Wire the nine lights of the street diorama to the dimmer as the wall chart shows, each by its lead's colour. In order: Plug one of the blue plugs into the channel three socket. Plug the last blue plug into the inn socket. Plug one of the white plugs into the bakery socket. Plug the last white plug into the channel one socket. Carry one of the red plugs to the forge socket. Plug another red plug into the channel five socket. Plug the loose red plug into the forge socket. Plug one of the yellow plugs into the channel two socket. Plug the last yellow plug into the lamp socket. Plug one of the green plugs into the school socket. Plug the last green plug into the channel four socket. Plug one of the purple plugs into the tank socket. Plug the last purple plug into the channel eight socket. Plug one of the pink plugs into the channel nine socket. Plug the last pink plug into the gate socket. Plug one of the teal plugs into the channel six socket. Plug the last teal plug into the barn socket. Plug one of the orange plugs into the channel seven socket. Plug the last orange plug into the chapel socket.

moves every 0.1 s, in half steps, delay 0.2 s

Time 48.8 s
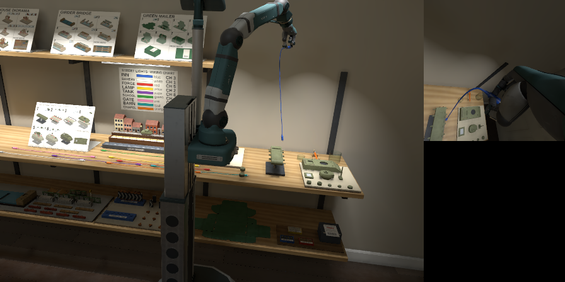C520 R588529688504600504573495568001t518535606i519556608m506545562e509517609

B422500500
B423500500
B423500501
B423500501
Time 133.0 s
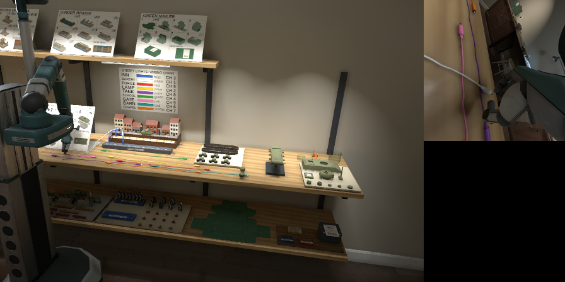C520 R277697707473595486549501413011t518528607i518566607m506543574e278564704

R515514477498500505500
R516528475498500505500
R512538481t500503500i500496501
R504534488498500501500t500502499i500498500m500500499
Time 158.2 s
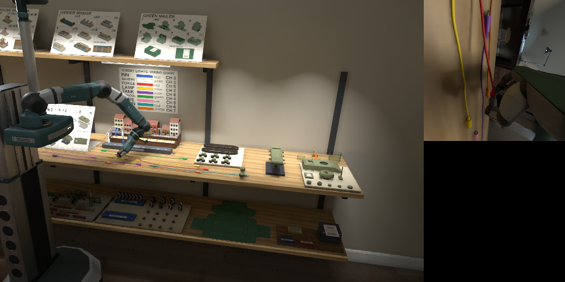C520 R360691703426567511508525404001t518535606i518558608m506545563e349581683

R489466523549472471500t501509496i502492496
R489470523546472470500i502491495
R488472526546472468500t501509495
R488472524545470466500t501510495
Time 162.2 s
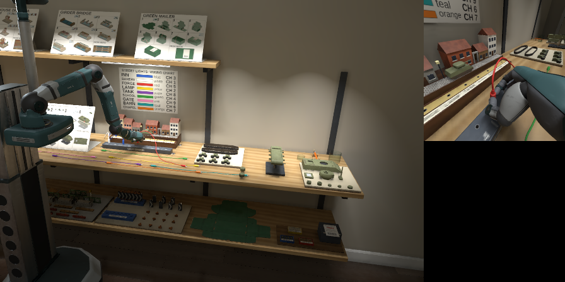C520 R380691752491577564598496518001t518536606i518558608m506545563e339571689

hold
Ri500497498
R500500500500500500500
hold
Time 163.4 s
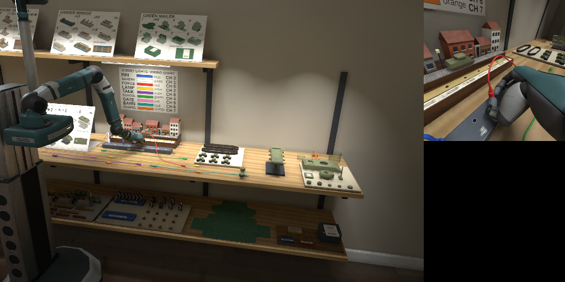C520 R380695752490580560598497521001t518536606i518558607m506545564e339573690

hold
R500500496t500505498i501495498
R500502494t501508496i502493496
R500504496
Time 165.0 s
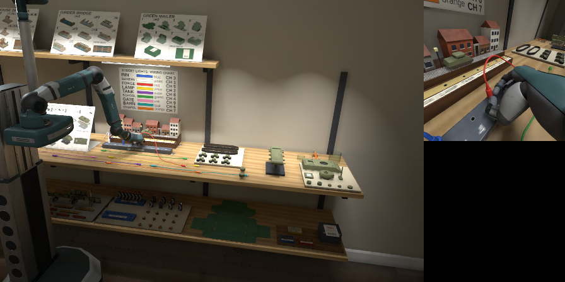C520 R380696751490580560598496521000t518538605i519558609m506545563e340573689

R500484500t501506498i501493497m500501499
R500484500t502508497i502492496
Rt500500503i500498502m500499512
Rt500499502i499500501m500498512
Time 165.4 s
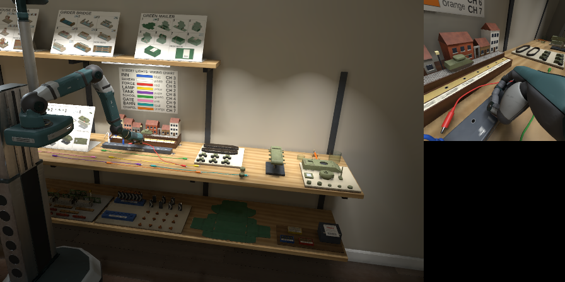C520 R380693751490580560598496521000t518542604i520552606m506546562e339571689

Rt501504498i501494497m500499509
Rt502513492i503487491m500500499
R500494500t502514491i503486490m500500498
R500474500t501505496i501495495
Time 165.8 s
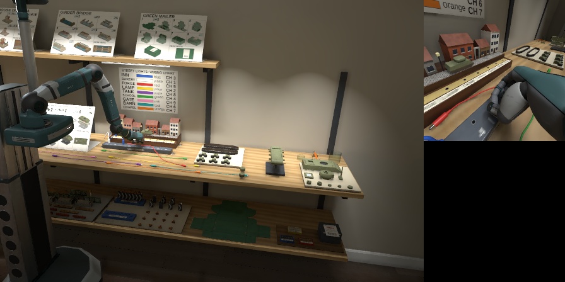C520 R380693751490580560598496521000t518542605i519552607m507544572e339571689

R498452494t500493501i499508499m500500502
R490434485500500500500t500485502i499515501
R479422473t500486502m500500502
R468412461t500489502i499509501m499500502
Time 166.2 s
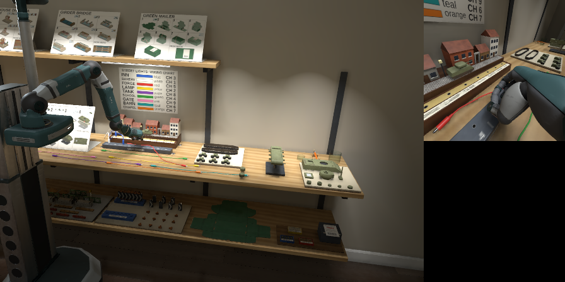C520 R379682749490580560598496521003t518534606i518561607m507543573e337562686

R463410452t500496500i499503500
R463418452
R466430459500500500500
R471444468
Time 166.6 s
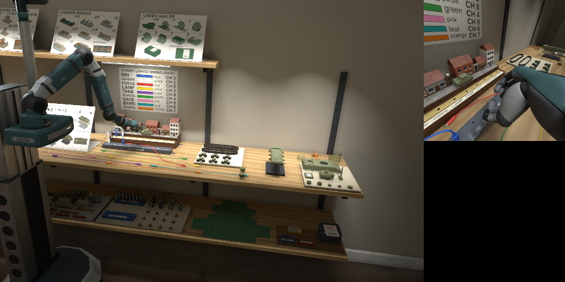C520 R373665740491580560598496520012t518527606i517567608m506543574e329544676

R479460478
R490480489
hold
hold
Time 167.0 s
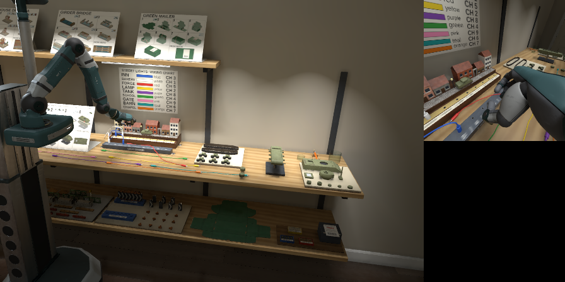C520 R368656735491580560598496520013t518527606i517567608m506543574e324536670

hold
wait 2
R498500501
hold
hold
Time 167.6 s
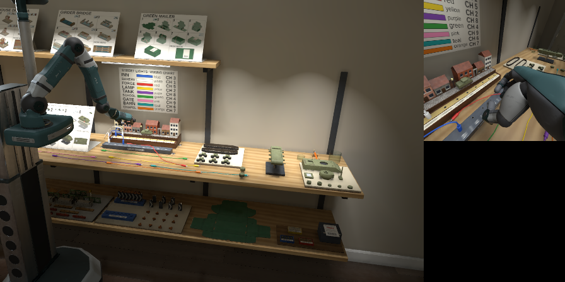C520 R368657735491580560598496520013t518527606i517567608m506543574e324536670

hold
B502500500
B511500500
B525500500
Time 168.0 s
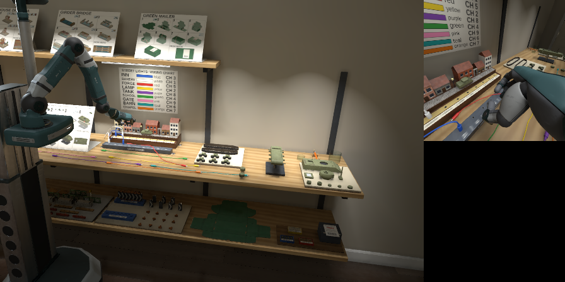C520 R368657735491580560598496520013t518527606i517567608m506543574e324536670

B540500500
B550500500
B556500500
B556500500
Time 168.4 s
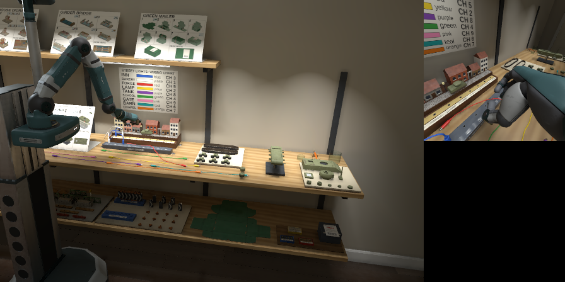C520 R383657733491580560598496520013t518527606i517567608m506543574e339536668

B552500499
B541500499
B528500500
R496498500500500500500
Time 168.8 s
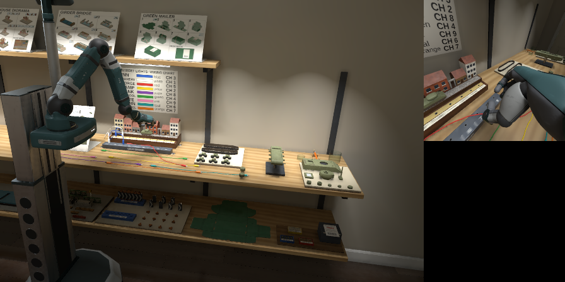C520 R405657729491580560598496520013t518527606i517567608m506543574e361536665

hold
hold
R518508491493496494500 B501500500
R542520480485492488500
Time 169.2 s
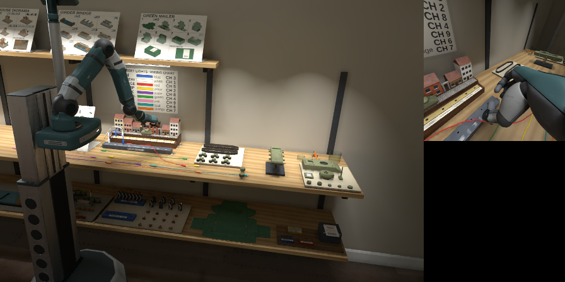C520 R407656729491580560598496520013t518527606i517567608m506543574e363536664

R561528469475490484500
R570532459469486480500
R580538447463482475500
R591544436459480475500
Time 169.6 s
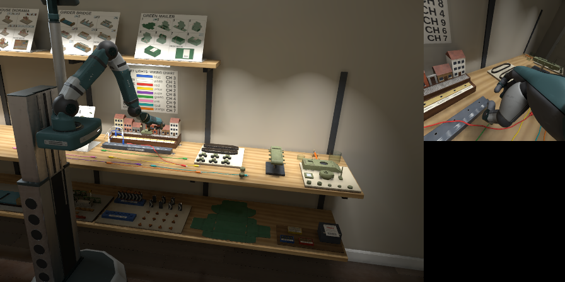C520 R419662723497589545595489529013t518527606i517567608m506543574e370539663

R595548428457478477500
R591548424457476477500
R587548419456476480500
R583550414457476482500
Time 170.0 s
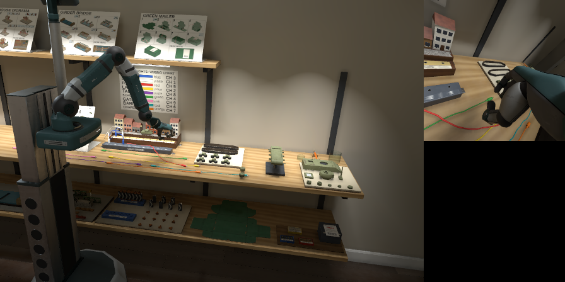C520 R438673708508598516586485548013t518527606i517567608m506543574e381546660

R579554413458474486500
R571556414461476487500
R557556423469480490500
R542556440476484492500
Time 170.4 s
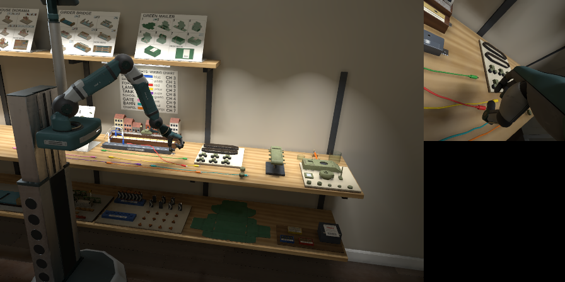C520 R455684689518598488574494567013t518527606i517567608m506543574e391555655

R523554464486490497500
R508548486
R500528496
hold
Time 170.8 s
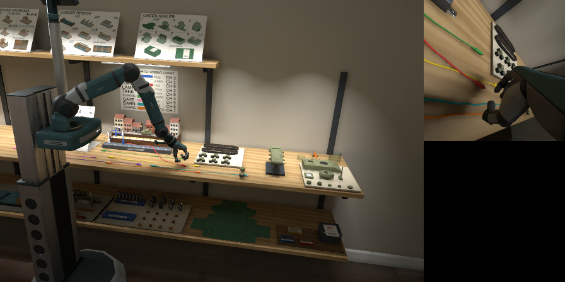C520 R461696681522595479569500572013t518527606i517567608m506543574e398565653

hold
hold
R502502510496492495500
R504506522493484492500
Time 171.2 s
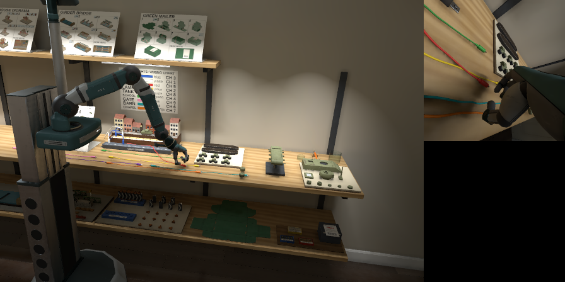C520 R461697681522595479569500572013t518527606i517567608m506543574e398566654

R505512530491480488500
R505516537491476486500
R504524535491478486500
R503532525492484490500t500504500i500496500
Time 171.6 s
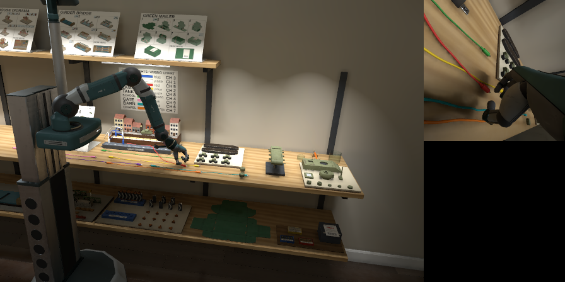C520 R462699687533592477558500581013t518527606i517567608m506543574e398569657

R501530515496492495500t500502499i500499499m500500499
R500524506t500504500i500497500m501500500
R498514501t500501500i500499500
Rt500502500i500498501m500500501
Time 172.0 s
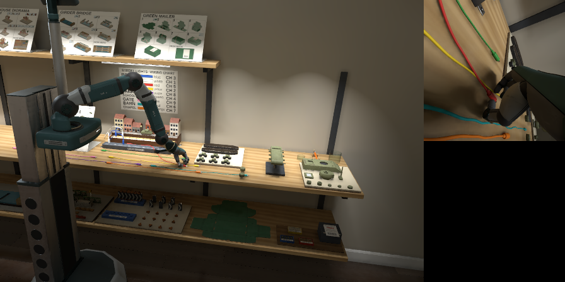C520 R463705690539589476552500586009t518530606i518565607m506543574e399576660

R496506500500500500500t500499499i500499500m499500500
Rt500502500i500496501
R497506499t500503501
Rt500503501i500496501
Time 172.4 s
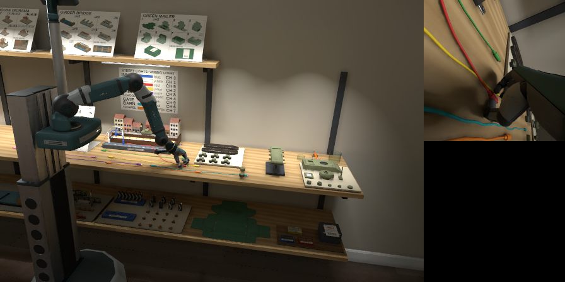C520 R463705690539589477552499585007t518531606i518564607m506543574e399576660

Rt500503500i501495500
Rt500503500i500497500
Ri500500501
Rt500498499i500499499m501501500
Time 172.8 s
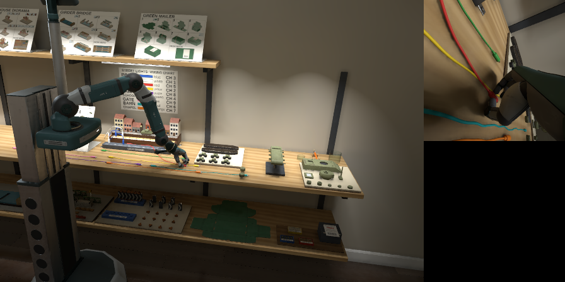C520 R464705691540589477552499586003t518534607i518561608m506543574e399576660

Rt500500498i501496498m501501498
Rm501500497
Rm500500497
Rt500503501i500502501m500500502
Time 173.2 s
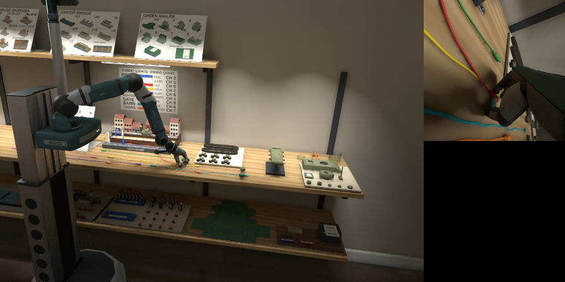C520 R464705691539589477552499586002t518535605i518561606m507544572e399576660

Rt500500501i500500501
Rt500502500i500498500m499500500
Rm500500497
hold
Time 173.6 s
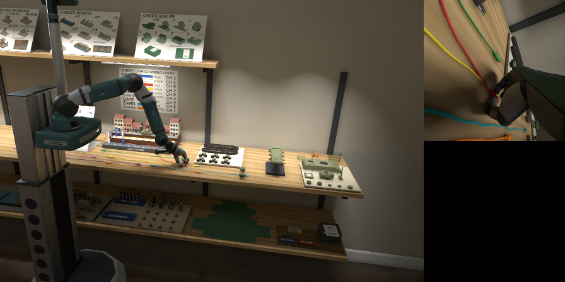C520 R463705690539589477552499586001t518536606i518561606m507544573e399576660

Rm500500497
Rm500500497
Rm500500497
Rm500500497
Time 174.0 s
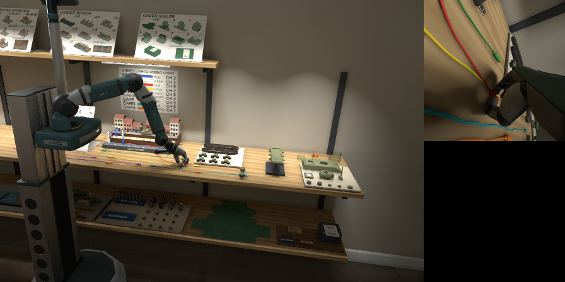C520 R463705691539589477552499586001t518536605i518560606m506544569e399576660

Rm500500497
Rm500501498
Rm500501498
hold
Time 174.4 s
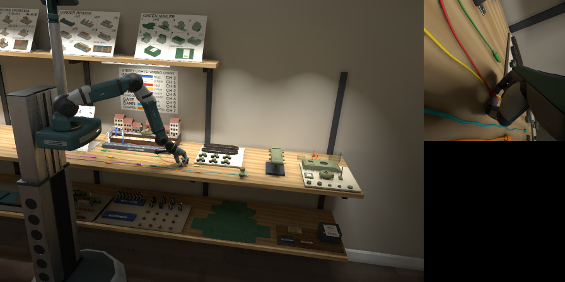C520 R463705691539589477552499586001t518536605i518560606m506544565e399576660

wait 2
Rt500502499i500497500
R497502497t501505497i501494498m500500501
R497490497t501508496i501492497m500500499
R499474496i502491496
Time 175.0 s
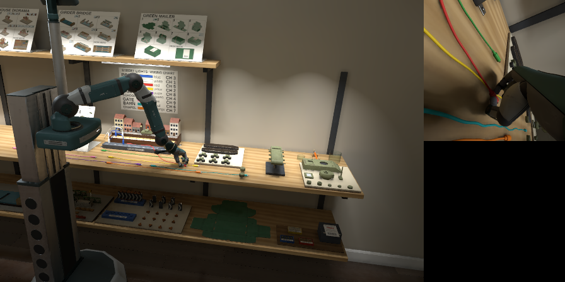C520 R463705691539589477552499586001t518537605i518560607m506545564e399576660

R501456497
R499450498
R499466498t501509496i501491496
hold
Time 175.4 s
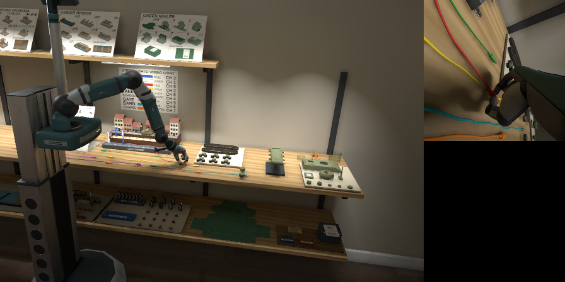C520 R463698690539589477552500586001t518536606i519560607m506545563e397569659

hold
hold
R500492500
R498482501
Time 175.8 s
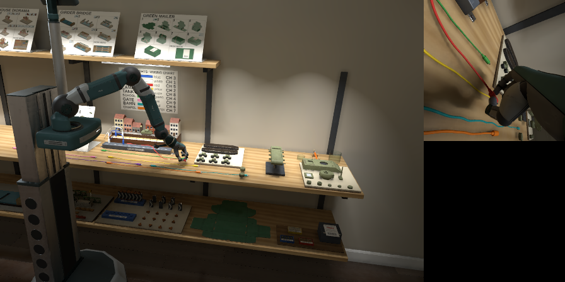C520 R463696690539589476552500586001t518536606i518559608m506545563e397568658

R495472504500498500500
R490466508
R480460516500496500500
R467458521500494500500
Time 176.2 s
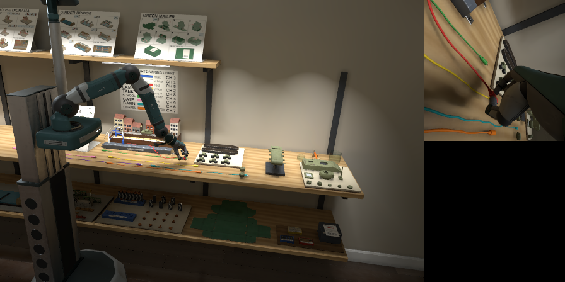C520 R462691691539589477551500586001t518536606i518559608m506545563e395563658

R462452525500492500500
R458448526500492500500
R455440527500490500500
R447432530500490500500
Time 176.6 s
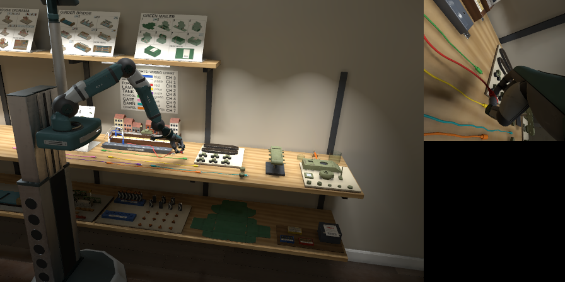C520 R456682695541589479547500588001t518536606i518559608m506545563e388554659

R440424535501488502500
R432418540501486502500
R424414543501486502500
R421412546501486504500
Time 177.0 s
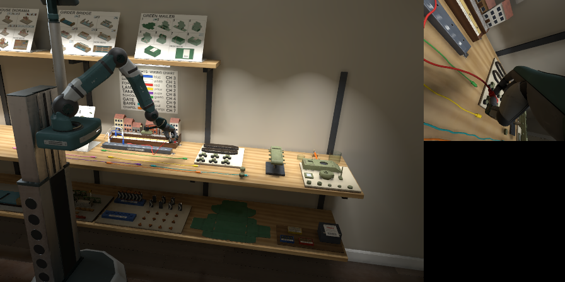C520 R444667702542589482540499592001t518536606i518559608m506545563e376540658

R421412546501486504500
R421410544501486504500
R420408543502486506500
R422406542501488508500
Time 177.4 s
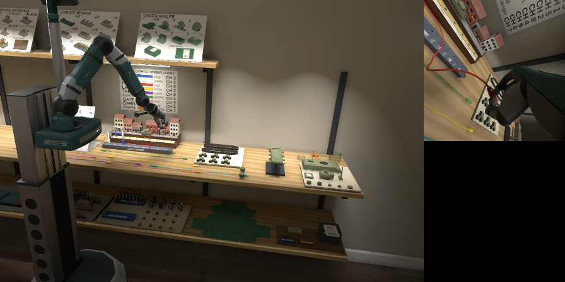C520 R428648712543590488529499596001t518536606i518559608m506545563e359527653

R424404541501490508500
R427400540503490507500
R428398537503492509500
R428396537503494509500
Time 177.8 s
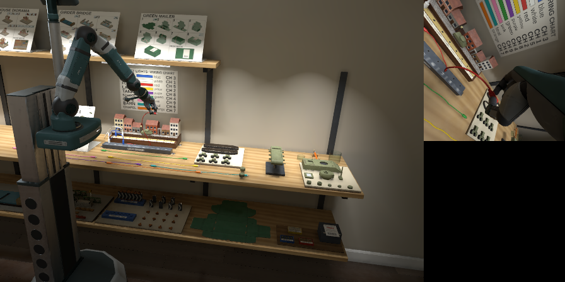C520 R412628720539592493521499598001t518536606i518559608m506545563e344519643

R432394536502494510500
R434392535502496512500
R437390532502496512500
R440388529502496510500
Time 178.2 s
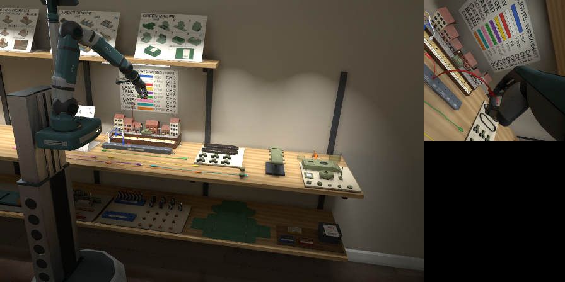C520 R397606727534594496516498599001t518536606i518559608m506545563e334516633

R441388524502496510500
R439392519499494509500
R426406513495492508500
R415424506493488509500t500509495i502491495
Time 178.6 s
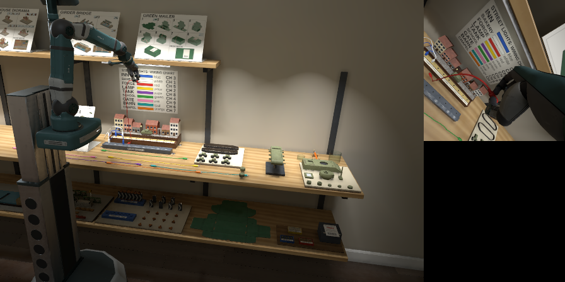C520 R385583732528596498514498599001t518536606i518559608m506545563e329515626

R408434500493488509500
R408440494493486509500
R410444487490486508500
R412450481488484507500
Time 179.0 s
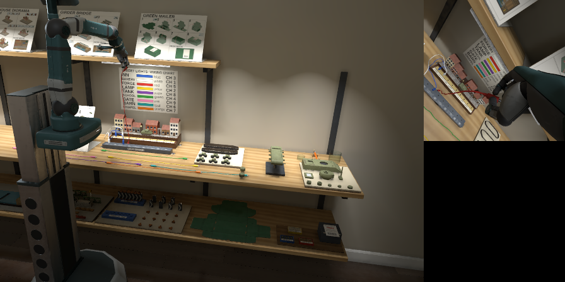C520 R367567732522597496505503600001t518536606i519559608m506545563e327515622

R413474477487482505500
R412502475489482504500
R423530477489484504500
R439548480491486503500
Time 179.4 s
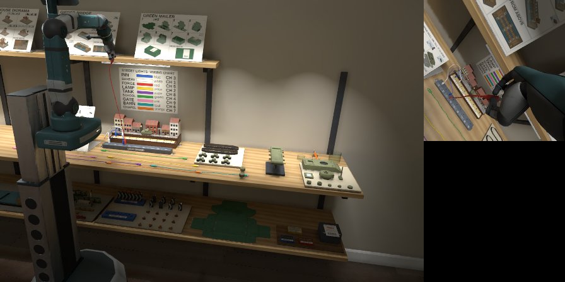C520 R350559728520598490493511599000t517536606i519559608m506545563e326515617

R453558483490490502500
R464560484492492501500
R479562484494496502500
R498566488496502501500
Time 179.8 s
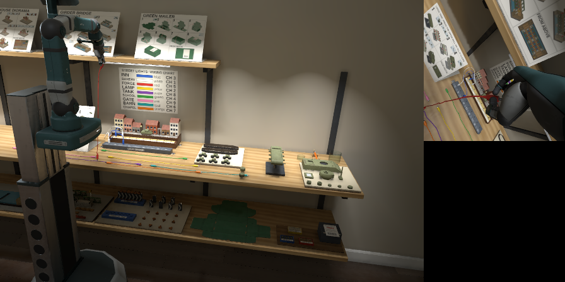C520 R338571722520597485483519597000t517536606i519559608m506545563e326515615

R521576494498508501500
R543586501500512500500
R562590505504516499500
R577588506506520498500
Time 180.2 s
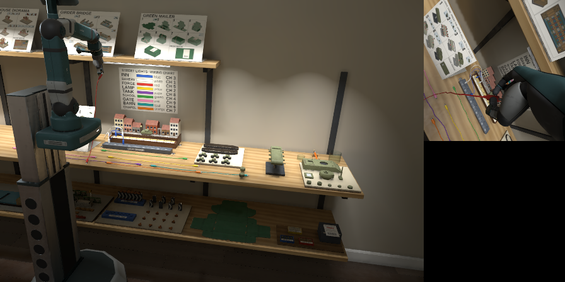C520 R340585721518597483486520597000t517536606i519559608m506545563e326515616

R589582505507524497500
R600576505507524497500
R608572505507526497500
R613568501509526495500
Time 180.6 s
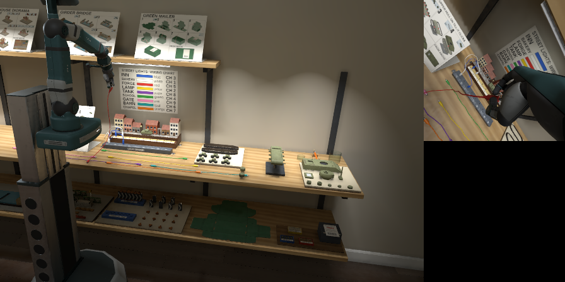C520 R359605723516597484503516599000t517536606i519559608m506545563e328515625

R616564495509524495500
R616562491509524495500
R617562487509524495500
R617564482506524493500
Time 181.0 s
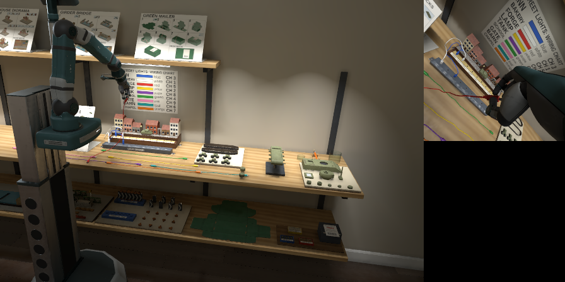C520 R381620723515598486522511597000t517536606i519559608m506545563e335516636

R618564478506522493500
R616564474506522493500
R612568469506522493500
R608570469505520492500
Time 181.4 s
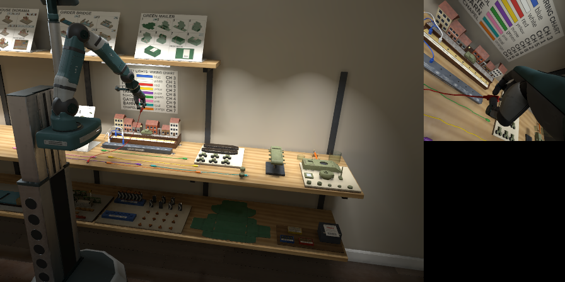C520 R404633719516598487538506592000t517536606i519559608m506545563e347521647

R604574470504516492500
R600580469502514493500
R596586471502512493500
R591588475501510491500
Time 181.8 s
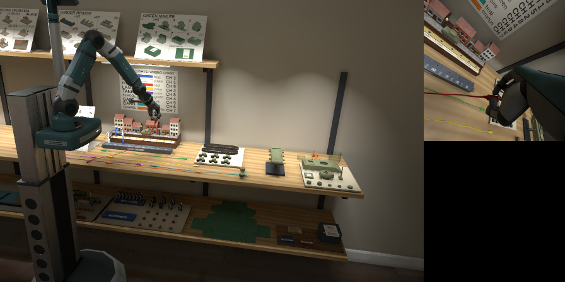C520 R423647714518597487549502587000t517536606i519559608m506545563e362530655

R585592477500508494500
R581594476500508494500
R576594476500508494500
R570592476500506494500
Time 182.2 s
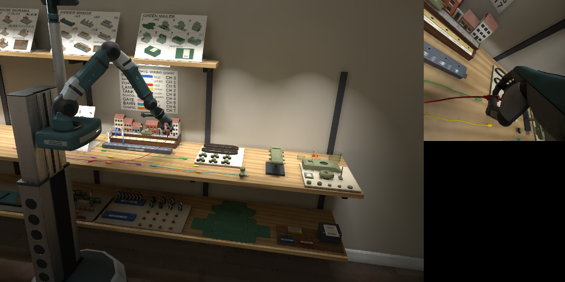C520 R441667709521597485555501583000t517536606i519559608m506545563e379545661

R559588480498504494500
R550582486
R541570489499502496500
R535560491499500496500
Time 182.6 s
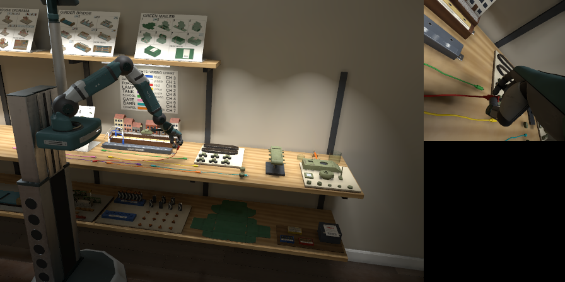C520 R454686705523596483559500581000t517536606i519559608m506545563e391561663

R530552493499500496500
R526546495
R516528496t502509494
R506510498
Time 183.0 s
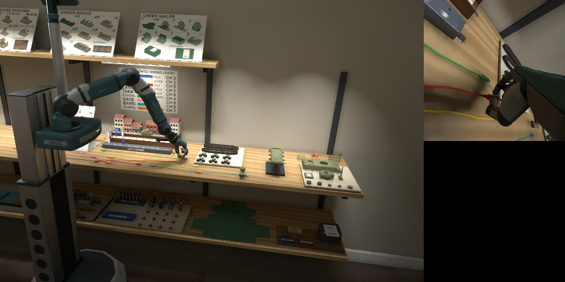C520 R462699703524595482559500580000t517536606i519559608m506545563e396573664

hold
hold
R507516497500500500500
R512530493500502500500
